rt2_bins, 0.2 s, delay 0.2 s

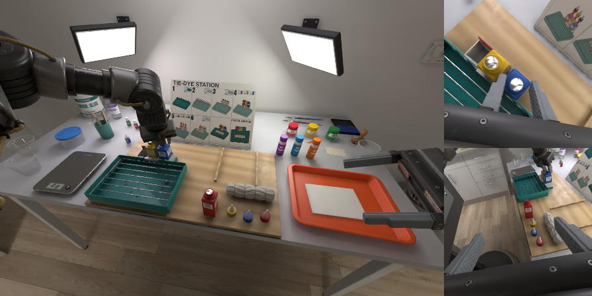R 355 -220 301, 13 90 -42, 99 -13 3, 110. L 640 300 135, 44 22 -87, 44 -90 -1, 38. Camera 134 9 560, 76 8 -65, 11 -99 0

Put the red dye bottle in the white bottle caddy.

0 128 128 128 128 128 128 0 115 115 132 128 128 128 168
